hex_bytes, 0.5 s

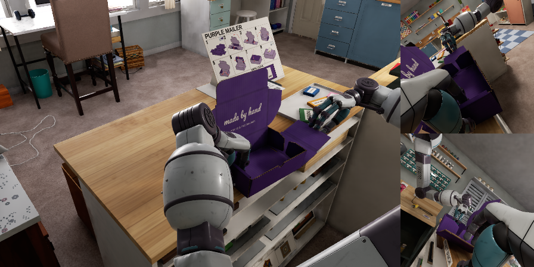R 418 603 908, -62 69 -37, -59 -72 -35, 43, tips 21 26 153, 30 90 154, 6 89 154. L 97 612 683, 4 100 4, -77 5 -63, 5, tips 22 -42 153, 31 -67 154, 6 -69 154. Base. Camera 652, 0 57 82, 100 0 0

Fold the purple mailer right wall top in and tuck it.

849A5E8E96A57EE80D8868007C880180082D80780084E800800800800800800800FFF800800800800800800800800800800800800
